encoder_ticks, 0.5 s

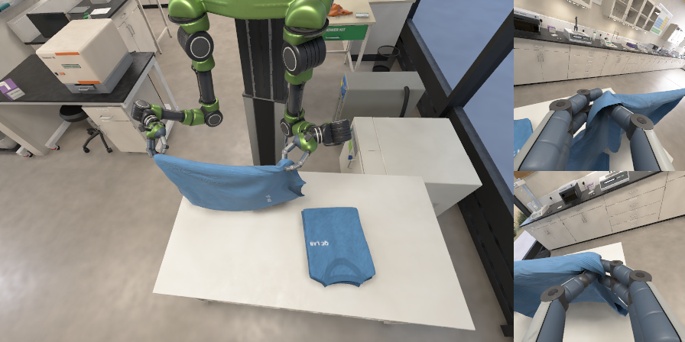R joints 42 -1 128 89 -111 66, 481 -289 1210, 78 38 -50, 29 -92 -25, 0, tips 0 -9 145, 12 5 146, -12 4 146. L joints 50 -10 142 101 -111 64, 414 259 1276, 87 -39 -31, -34 -92 21, 0, tips 0 4 145, 12 -4 147, -12 -2 147. Torso joints 764. Base. Camera 881 373 1960, -50 -25 -83, -34 94 -8
2521,2034,3501,3063,787,2795,0,0,-9,145,12,5,146,-12,4,146,2612,1931,3666,3198,787,2774,0,0,4,145,12,-4,147,-12,-2,147,764,0,0,2048

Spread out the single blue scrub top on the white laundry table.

2612,1984,3587,3128,785,2872,0,0,21,126,12,-19,133,-12,-19,133,2687,1903,3673,3421,786,2860,0,0,-26,125,12,22,132,-12,22,132,764,0,0,2048
